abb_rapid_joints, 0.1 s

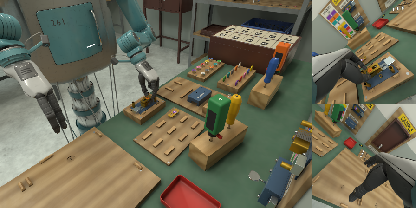R joints 29 36 -27 135 25 -104 43, 424 -209 1005, 0 0 -100, 100 0 0, 96, tips 15 -12 123, 21 106 124, 4 106 125. L joints 10 28 -44 127 -9 -87 62, 382 142 867, 6 -6 -100, -98 -19 -4, 7, tips 15 -31 124, 15 -61 125, 7 -45 63. Torso joints 364. Base. Camera 884 -252 1317, -60 51 -61, 67 75 -3
T_ROB_R: MoveAbsJ [28.7,35.6,-26.6,134.8,24.7,-103.6,43.5], vmax, fine, tool0;
T_ROB_R: g_MoveTo 96.0;
T_ROB_R: Set_thumb [15.0,-12.0,123.1];
T_ROB_R: Set_index [21.2,105.6,124.3];
T_ROB_R: Set_middle [4.0,106.3,125.3];
T_ROB_L: MoveAbsJ [10.4,27.7,-43.8,126.5,-8.7,-87.0,61.5], vmax, fine, tool0;
T_ROB_L: g_MoveTo 7.3;
T_ROB_L: Set_thumb [14.9,-30.8,124.2];
T_ROB_L: Set_index [15.5,-61.3,124.7];
T_ROB_L: Set_middle [6.9,-44.9,62.7];
Set_torso [363.8];
Set_base [0.0,0.0,0.0];

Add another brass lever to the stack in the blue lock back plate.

T_ROB_L: MoveAbsJ [10.2,27.8,-43.8,126.2,-8.8,-86.5,61.7], vmax, fine, tool0;
T_ROB_L: g_MoveTo 0.0;
T_ROB_L: Set_thumb [16.0,-45.9,120.0];
T_ROB_L: Set_index [17.7,-48.0,120.2];
T_ROB_L: Set_middle [6.9,-44.9,62.6];
Set_base [0.1,0.1,0.0];
